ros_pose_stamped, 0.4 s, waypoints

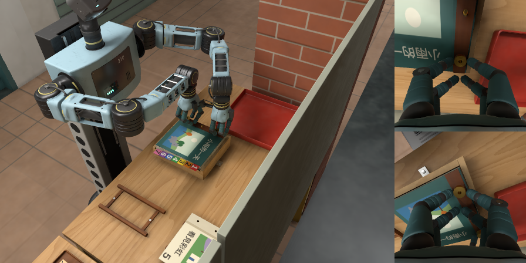R 348 130 95, 0 0 -100, 41 91 0, 22, tips 19 -20 131, 19 19 131, -19 9 128, -19 -9 128. L 489 139 95, 0 -1 -100, -9 100 -1, 22, tips 19 19 131, 19 -19 131, -19 -9 128, -19 8 128. Base. Camera 954 -671 1048, -41 57 -71, 84 54 -5
right_pose: {position: {x: 0.3484, y: 0.1303, z: 0.0946}, orientation: {x: 0.209, y: 0.978, z: -0.001, w: 0.002}}
right_gripper: {position: 0.0219}
right_thumb: {thumb_x: 0.0188, thumb_y: -0.0196, thumb_z: 0.1305}
right_index: {index_x: 0.0186, index_y: 0.0185, index_z: 0.1305}
right_middle: {middle_x: -0.0186, middle_y: 0.0093, middle_z: 0.1277}
right_ring: {ring_x: -0.0186, ring_y: -0.0086, ring_z: 0.1275}
left_pose: {position: {x: 0.4889, y: 0.1387, z: 0.0948}, orientation: {x: -0.044, y: 0.999, z: -0.003, w: 0.001}}
left_gripper: {position: 0.0218}
left_thumb: {thumb_x: 0.0186, thumb_y: 0.0193, thumb_z: 0.1307}
left_index: {index_x: 0.0186, index_y: -0.0188, index_z: 0.1309}
left_middle: {middle_x: -0.0186, middle_y: -0.0094, middle_z: 0.1278}
left_ring: {ring_x: -0.0186, ring_y: 0.0084, ring_z: 0.1278}
base: {forward: 0.0000, left: 0.0000, turn_left: 0.000}

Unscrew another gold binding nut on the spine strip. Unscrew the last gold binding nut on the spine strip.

right_pose: {position: {x: 0.3337, y: 0.1193, z: 0.0953}, orientation: {x: 0.650, y: 0.760, z: -0.001, w: 0.001}}
right_gripper: {position: 0.0344}
right_thumb: {thumb_x: 0.0188, thumb_y: -0.0253, thumb_z: 0.1316}
right_index: {index_x: 0.0186, index_y: 0.0245, index_z: 0.1315}
right_middle: {middle_x: -0.0186, middle_y: 0.0245, middle_z: 0.1303}
right_ring: {ring_x: -0.0186, ring_y: -0.0238, ring_z: 0.1310}
left_pose: {position: {x: 0.4819, y: 0.1219, z: 0.0953}, orientation: {x: 0.440, y: 0.898, z: -0.002, w: 0.002}}
left_gripper: {position: 0.0342}
left_thumb: {thumb_x: 0.0186, thumb_y: 0.0250, thumb_z: 0.1307}
left_index: {index_x: 0.0186, index_y: -0.0248, index_z: 0.1309}
left_middle: {middle_x: -0.0186, middle_y: -0.0236, middle_z: 0.1303}
left_ring: {ring_x: -0.0186, ring_y: 0.0238, ring_z: 0.1303}
base: {forward: -0.0001, left: 0.0000, turn_left: 0.000}
